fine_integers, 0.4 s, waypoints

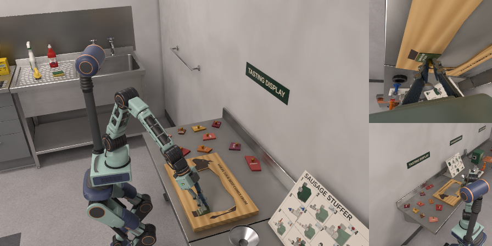R 422 -487 60, 42 -34 -85, 63 78 0, 15. Base. Camera 155 -1556 1142, 15 85 -50, 98 -19 -2
42210,-48714,6044,8668,24507,-2507,1479,0,0,0

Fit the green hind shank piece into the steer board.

42211,-48734,6009,8675,24518,-2521,3398,-28,10,-1
